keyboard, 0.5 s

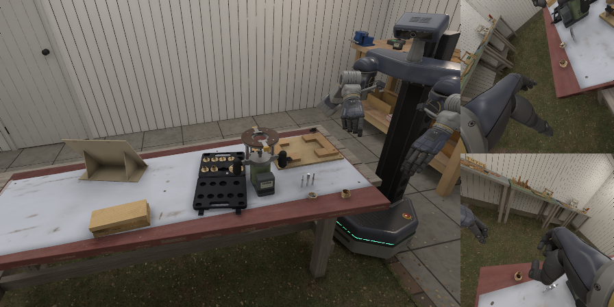R 445 527 871, 12 93 -35, -36 -29 -89, 13, tips 17 27 107, 18 67 108, 7 43 74, -10 40 66, -21 39 59. L 633 611 800, 0 100 0, 88 0 47, 96, tips 15 12 123, 21 -106 124, 4 -106 125, -13 -107 122, -28 -104 102. Base. Camera 774, -3 55 84, 100 6 0

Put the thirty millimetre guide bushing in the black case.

R> a24 f61 w10 i11 q4 j5 x1
